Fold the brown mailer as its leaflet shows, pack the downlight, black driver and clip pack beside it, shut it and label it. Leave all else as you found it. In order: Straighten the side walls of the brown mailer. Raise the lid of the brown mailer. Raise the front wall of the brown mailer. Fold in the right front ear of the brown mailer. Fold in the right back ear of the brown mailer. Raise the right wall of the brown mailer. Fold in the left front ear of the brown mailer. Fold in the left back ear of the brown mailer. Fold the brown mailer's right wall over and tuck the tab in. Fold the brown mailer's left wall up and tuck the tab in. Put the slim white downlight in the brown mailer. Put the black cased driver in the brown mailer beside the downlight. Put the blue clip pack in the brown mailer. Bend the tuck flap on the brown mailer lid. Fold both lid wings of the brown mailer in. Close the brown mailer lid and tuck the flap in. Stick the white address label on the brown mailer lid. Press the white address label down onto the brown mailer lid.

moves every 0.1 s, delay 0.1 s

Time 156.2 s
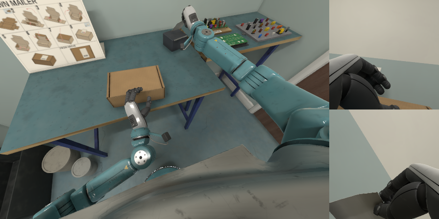C560 R526569425493548587471415544000t515542624i521552626m504553624e578571313 L479589315523522595568567468032t515477625i521429625m504429625e424610224

R486499479500502499500 L494511491499500500500t500497500i500503500m500503500
R471499457500505499500e510507492 L488522481t500496499m500501500
R464499445500505499500e506511492 L479531471497501502500t500498500i500502500m500501500
R465499446500505499500e498513493 L471535467495502503500t500498500i500501500
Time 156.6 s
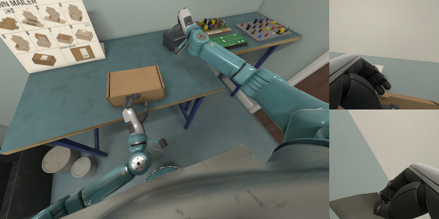C560 R518569414497548588472415545000t515542624i521552626m504553624e580572311 L475595310523523595567566467027t515474624i521432625m504431625e421610220

R465500446500504499500e491514494 L460530470492504504500t500495499i500503499m500502500
R465498446500504499500e485515495 L451520475489505505500t500499500i500501500m500500501
R465499446500504499500e480516496 L444507480488506505500t500501500m500501500
R465500447500504499500 L443496485486508505500m500501500
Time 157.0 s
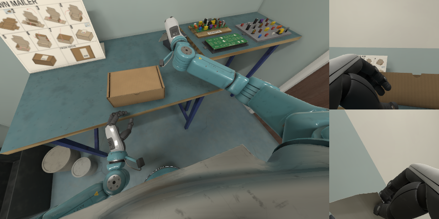C560 R504568391503548588473416547000t515542624i521552626m504553624e577578309 L457606298527537589560565455024t515471624i521433625m504432625e402602206

R465499446500503499500 L446481498483514504500
R466498447500503499500 L454470511480520502500
R471499455500503499500e467512495 L468467521482520499500
R476500463500503499500e471508496 L480471525486518497500
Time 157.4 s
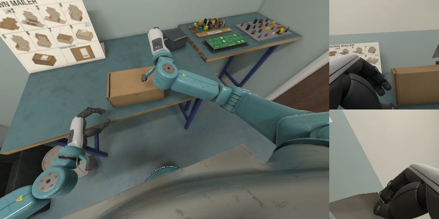C560 R490568369507548587474416548000t515542624i521552626m504553624e565586306 L437598298543558569544553428025t515474624i521433625m504433625e377573200

R478500467e472507495 L486475528488516497500
R481500471500502500500e474507494 L490478527491514496500
R484500475500502500500e477505494 L495482524494511496500
R486500478500502500500 L499485523496510496500
